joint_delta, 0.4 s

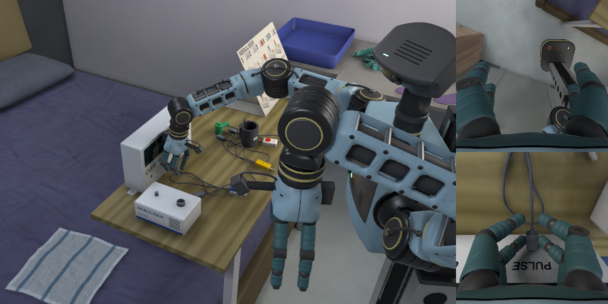R joints 95 37 -117 61 100 -66 -45, 609 -316 48, 11 -5 -99, 38 92 0, 16, tips 19 -17 131, 19 16 131, -19 15 131, -19 -15 131. L joints 16 139 11 101 -36 104 -74, 320 350 437, 0 0 -100, 0 -100 0, 112, tips 19 66 131, 19 -66 131, -19 -66 131, -19 66 131. Torso joints 683. Base. Camera 404 812 932, 2 -81 -58, -100 -6 4

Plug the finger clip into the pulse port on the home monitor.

R513521496546486502526510t500496500i500505500m500494495r500506495 L506498498503500502501500 B500500500
